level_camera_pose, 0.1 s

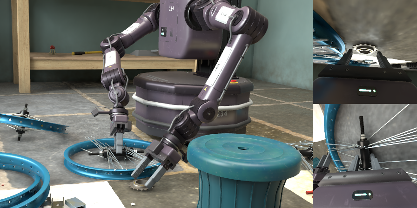R -118 426 1339, 5 86 -50, -23 50 84, 33. L -25 432 1102, -60 71 -36, 51 0 -86, 75. Camera 456, 1 18 98, 100 -4 0
R470607585505586450477550584033 L494608525440571464551500414075

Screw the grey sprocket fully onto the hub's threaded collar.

R470606585505586450477550584001 L494608525439571464551500414035
